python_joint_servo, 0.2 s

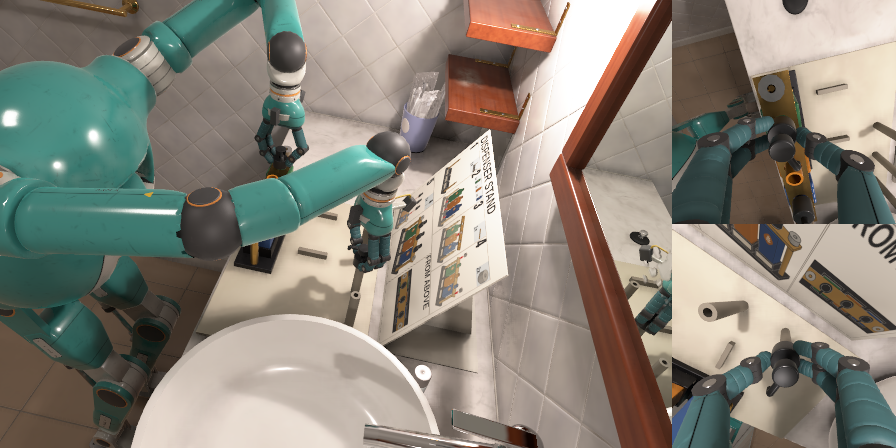R joints 122 29 -81 54 -78 93 -76, 601 -3 113, -1 0 -100, 60 -80 0, 22, tips 0 -21 144, 12 18 146, -12 19 146. L joints 140 81 -98 126 -64 81 54, 388 190 157, 1 -1 -100, 97 -26 1, 22, tips 0 20 145, 12 -19 146, -12 -20 146. Torso joints 412. Base. Camera 583 -647 773, -5 73 -68, 98 18 12
right.servo_j([2.124, 0.502, -1.407, 0.942, -1.370, 1.620, -1.318])
right.gripper.move(0.022)
right.move_thumb(0.000, -0.021, 0.144)
right.move_index(0.012, 0.018, 0.146)
right.move_middle(-0.012, 0.019, 0.146)
left.servo_j([2.436, 1.420, -1.702, 2.204, -1.125, 1.419, 0.941])
left.gripper.move(0.022)
left.move_thumb(0.000, 0.020, 0.145)
left.move_index(0.012, -0.019, 0.146)
left.move_middle(-0.012, -0.020, 0.146)
torso.move(0.412)
base.move(0.000, 0.000, 0.000)

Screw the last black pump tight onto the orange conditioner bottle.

right.servo_j([2.128, 0.504, -1.406, 0.944, -1.369, 1.622, -1.317])
right.gripper.move(0.007)
right.move_thumb(0.000, 0.000, 0.136)
right.move_index(0.012, 0.003, 0.140)
right.move_middle(-0.012, 0.001, 0.139)
left.servo_j([2.422, 1.416, -1.676, 2.205, -1.128, 1.434, 0.454])
left.gripper.move(0.007)
left.move_thumb(0.000, -0.003, 0.135)
left.move_index(0.012, -0.001, 0.139)
left.move_middle(-0.012, -0.003, 0.140)
torso.move(0.411)
